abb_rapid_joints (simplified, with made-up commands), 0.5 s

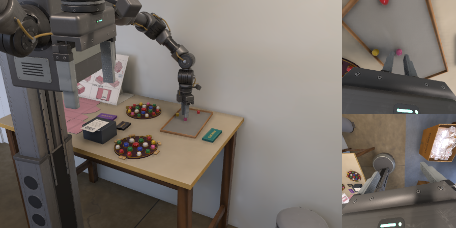R joints -13 137 16 107 -71 43 127, 414 -479 591, 0 0 -100, 0 -100 0, 110. L joints 14 73 -55 80 -47 -10 -54, 291 612 44, 0 0 -100, 63 -77 0, 26. Torso joints 913. Base. Camera 687 -928 779, -27 87 -42, 96 30 0
T_ROB_R: MoveAbsJ [-12.7,137.5,16.2,106.7,-71.4,42.9,126.7], v10, fine, tool0;
T_ROB_R: g_MoveTo 110.0;
T_ROB_L: MoveAbsJ [13.8,72.6,-55.3,80.2,-47.4,-10.3,-53.9], v10, fine, tool0;
T_ROB_L: g_MoveTo 26.2;
Set_torso [913.0];
Set_base [0.0,0.0,0.0];

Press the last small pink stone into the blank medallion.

T_ROB_L: MoveAbsJ [13.8,70.5,-55.8,77.0,-46.3,-10.3,-55.7], v30, fine, tool0;
